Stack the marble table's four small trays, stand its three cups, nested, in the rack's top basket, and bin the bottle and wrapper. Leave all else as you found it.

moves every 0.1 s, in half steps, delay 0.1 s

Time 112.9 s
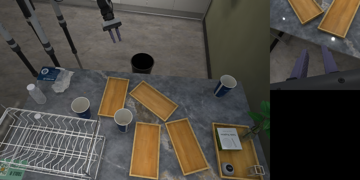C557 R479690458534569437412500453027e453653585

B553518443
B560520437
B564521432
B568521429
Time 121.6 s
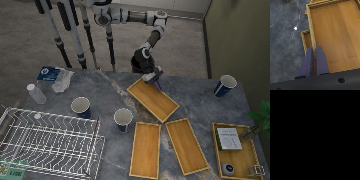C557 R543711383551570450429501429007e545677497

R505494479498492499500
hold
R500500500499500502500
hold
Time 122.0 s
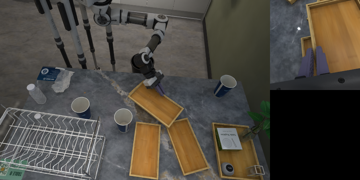C557 R545710377555569453435501424007e545676489

hold
R498508513
R498520530
R500534553501502503500
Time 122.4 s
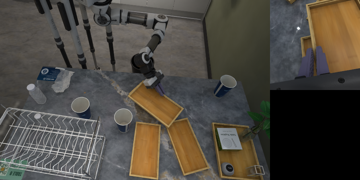C557 R545711378554570453434500425007e545676490

R500542568502502504500
R501546569
R501544559502500501500
R500542539e494512540
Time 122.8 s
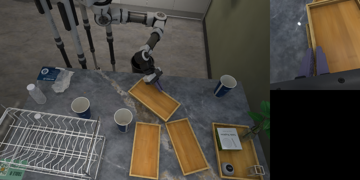C557 R545718390553571453434500425007e545681503

R500538522e495510521
R500532507e495516507
R502530501e496518502
R509520494500500500500
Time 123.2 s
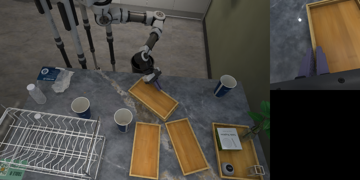C557 R545726396553571454434501425007e544684508

R513508487
R509502484502500497500
R497502486501500496500
R496504492498500496500
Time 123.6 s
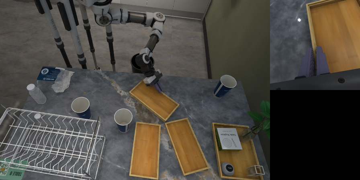C557 R547729394553571454434501425007e544686507

R498506496494500501500
R503504502
R505502506500500500520
R505502506
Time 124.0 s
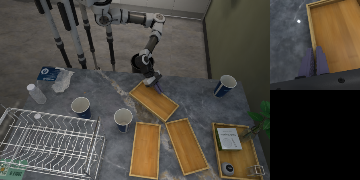C557 R546730393553570452433499425007e543687507

hold
hold
hold
hold
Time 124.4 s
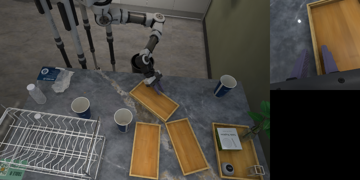C557 R547730394554570452434500425027e543687508

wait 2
R501484498
R502466494
R503452475500504500500
R505448450498510499500
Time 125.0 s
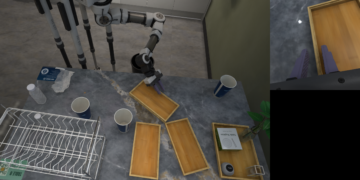C557 R547727393554570453434500425027e544685507

R508456421497516501500
R514470403498518499500
R514482391498520499500e502484426
R514486388497522498500e499482424
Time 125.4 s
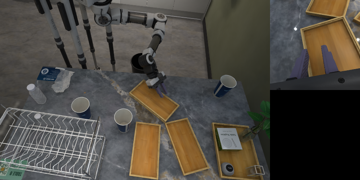C557 R549719379549569447427500432027e545681497

R513486390497522498500
R513486390497522498500
R513486390496522499500
R514486388496522499500
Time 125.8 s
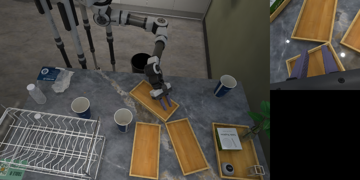C557 R552716357542568439418500443027e544678481

R513486390497522498500
R513486390497522498500
R513486390497522498500
R513486393497522498500
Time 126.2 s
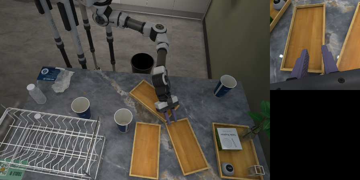C557 R554713334532566433410500457027e539676464

R512486401497520498500
R512488416497518498500
R507492437497512498500
R505496457498508499500
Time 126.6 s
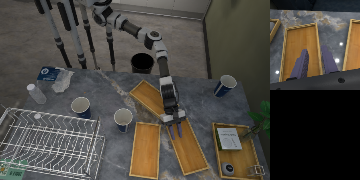C557 R557710314523565428405500470027e530675446

R503498478
R503500492
hold
hold
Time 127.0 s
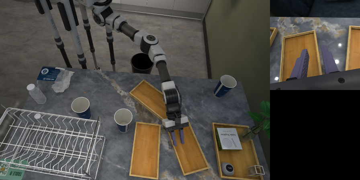C557 R557710308520565426404500473027e525675439

hold
R502516501500502500500
R503534502
R505558506500502500500
R504570508500502500500
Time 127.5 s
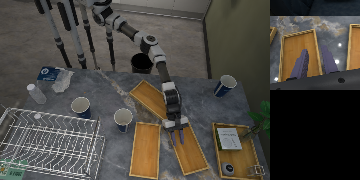C557 R558713308520565426403500474027e525677440

R504572508
R503564507500502500500
R502552504
R501544503
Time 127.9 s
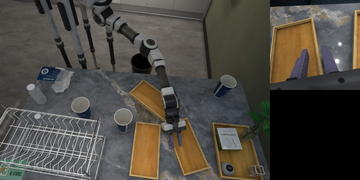C557 R558727310519565426403500475027e525684441

R500538500
R500534500
R500518500
hold
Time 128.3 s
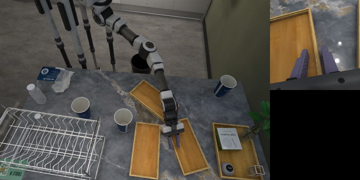C557 R558735310519564426403500476027e524688440

R502502501
R500502500
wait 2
R500502500500502500473
hold
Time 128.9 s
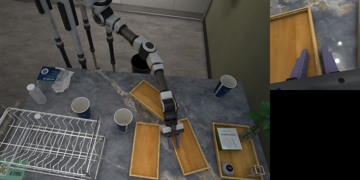C557 R559736310519564426403500476027e524688440

R500502500500500500500
R500502500
hold
hold
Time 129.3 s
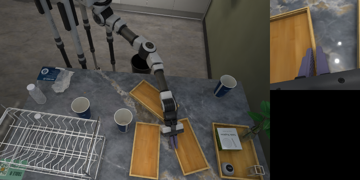C557 R558735310518564426403500476007e524688440

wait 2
R502484501
R500466500
R492442494500498500500
R480428491500494500500
R460422487501488498500
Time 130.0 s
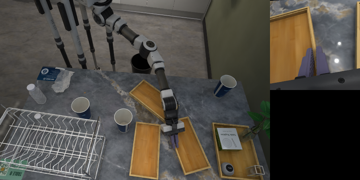C557 R558730310518564426403500476007e525685441

R442422489499484497500
R432426514498478499500
R436436548500472500500
R451454583500470500500
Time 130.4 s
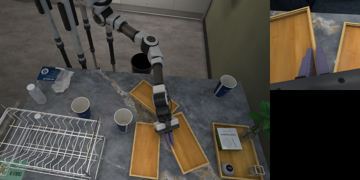C557 R547715309527564428406500465007e527676442

R461472599500474500500
R474486613500476500500
R480494617502478501500
R486498619503478499500
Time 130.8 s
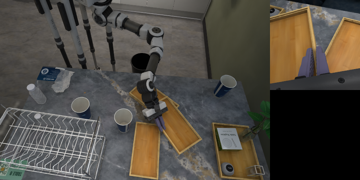C557 R539707328541564435415500447007e535672454

R489500619503480499500
R489502619503480499500
R489502619502480501500e522494574
R490502610500480500500
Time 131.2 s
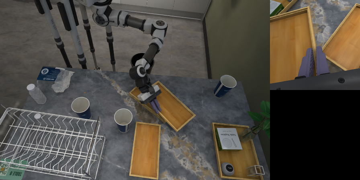C557 R536707352550564442424500435007e542671470

R491502598501484498500
R492504575503488499500
R497502551502492501500
R499500526502496501500
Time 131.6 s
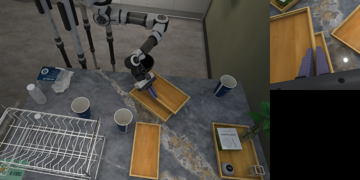C557 R534707372556564447432500427007e544671482

hold
hold
hold
R491510496
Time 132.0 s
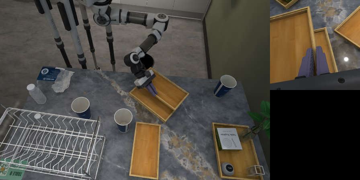C557 R534707375557564449433500426007e545671484

R480522491503500499500
R466538482
R461546478503500502500
R460548480
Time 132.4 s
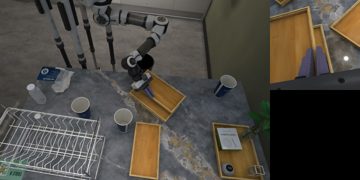C557 R529712372557565449433500426007e544673480

R470544484
R481540492
R491534496
R497530501
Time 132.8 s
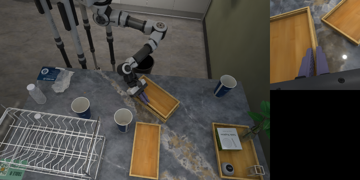C557 R524721370556566450433500426007e542678473

R500526500
R509516494500500500500
R516506487499500502500
R516504494497500501500e501500506
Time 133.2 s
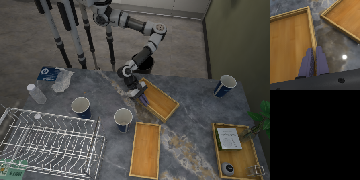C557 R524726368556566449433499426007e542681473

R512504503497500498500e504498512
R508504506e501498506
R504502501503500495500e499498494
R499504497e498496489
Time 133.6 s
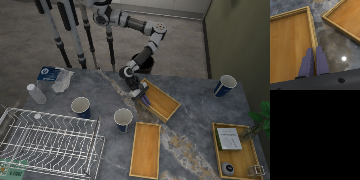C557 R526727368556565448433498426007e542681475

R497502493501500498520
hold
R498500496
hold
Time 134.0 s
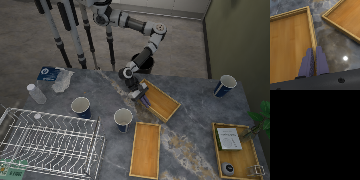C557 R526727368557565449434500425007e542681473

hold
hold
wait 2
R498482499
R499462494500502500500
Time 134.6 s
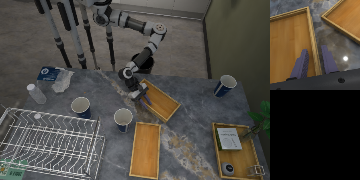C557 R526727368557564449433500425027e542681473

R503442475500510500500
R506440453500520500500
R511452427500530500500
R512470411500536500500
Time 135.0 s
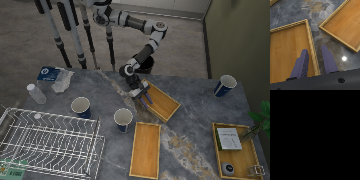C557 R526717363554564445428500430027e542676472

R514480403500540500500
R512484401499542502500e493484475
R511488403499542502500
R512492404498542499500
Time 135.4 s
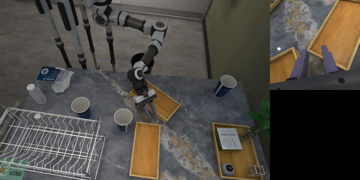C557 R529712344537565434413500452027e541673467

R512496404498542499500
R512496404499542502500
R511496403499542502500
R511496406498540499500
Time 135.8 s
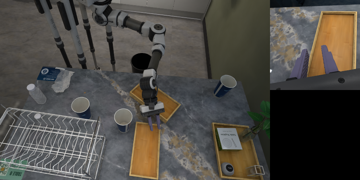C557 R531711324516565426402500479027e537671457

R510500412498536499500
R509500424500532500500
R506502441500526500500
R503504461500518500500
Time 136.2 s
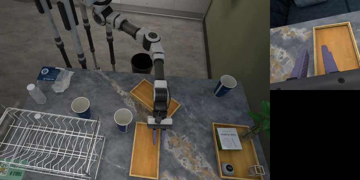C557 R533710307497565424400500504027e527674441

R502504480500510500500
hold
hold
hold
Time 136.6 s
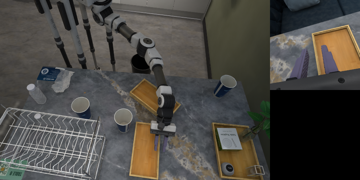C557 R534711301490565424401500513027e520676434

hold
R501514506
R505530511
R509552518500498500500
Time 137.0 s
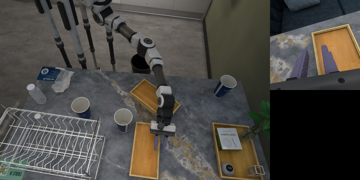C557 R534713302490565424401500513027e521676434

R514562522
R510564521
R509558516
R505548511
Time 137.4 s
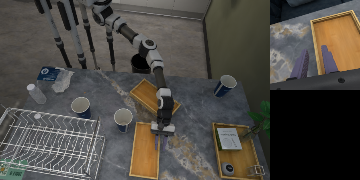C557 R536724306491564424401500512027e523682439

R505542506
R502536504
R499530502
R499518502
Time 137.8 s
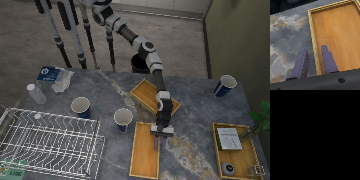C557 R537733307491564424401500512027e523687440

R500508500
hold
hold
R500500500500500500473
hold
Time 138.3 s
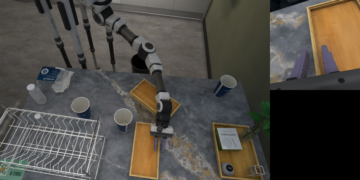C557 R537734307491565424401500512027e523688439

hold
hold
hold
hold
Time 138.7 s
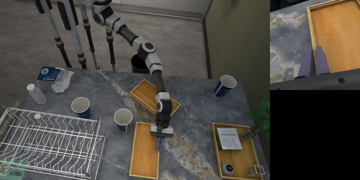C557 R537734307491565424401500512007e523688439

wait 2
R500482500
R500462500500498500500
R506438499500496500500
R513426502499490502500
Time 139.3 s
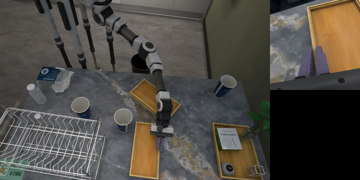C557 R537731307491565424401500512007e524686440

R530412506499482502500
R541406514499472502500
R544414535500464500500
R538430558500462500500
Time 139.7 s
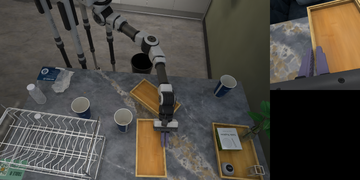C557 R542715308500564424400500500007e527676442

R532452585499460502500e549450580
R525468602499460502500
R514486614501462503500
R509492618501464503500
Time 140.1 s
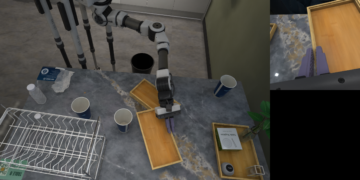C557 R549704324522564426404501472007e537665457

R501500622501464503500
R495500620501464503500
R486500619501464503500
R480500617502464501500
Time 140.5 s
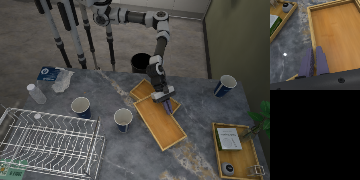C557 R549703348539564434414500449007e543661476

R474502608500466500500
R473502593500470500500
R475500568501478503500e500488522
R480500547501486503500
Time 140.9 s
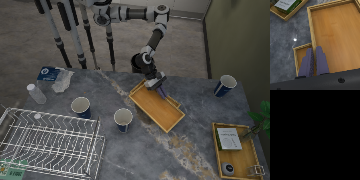C557 R545703370554564445428500430007e545659487

R490500525501492503500
R496500509
hold
hold
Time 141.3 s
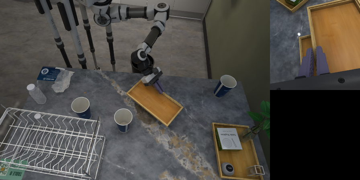C557 R542703377557565449433500426007e545657489

R498498499498500499500
hold
R501504506
R505514521
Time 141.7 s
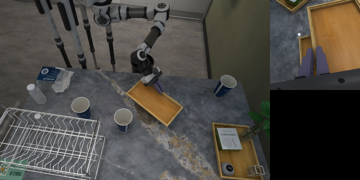C557 R542703376557564449433500426007e545657489

R511528541501500503500
R514540561
R515546566503498502500
R514544561
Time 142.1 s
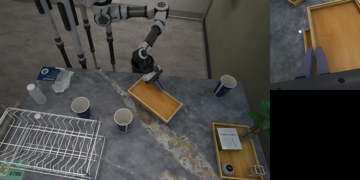C557 R544709386556565449433500426007e545660497

R510542546
R505538528501500503500e497514525
R503536514
R502532504
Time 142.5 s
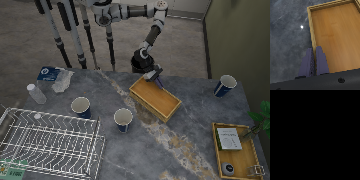C557 R546718394556566451434501425007e545664506

R505524496
R512514489501500498500
R513508485502500497500
R504506483502500494500
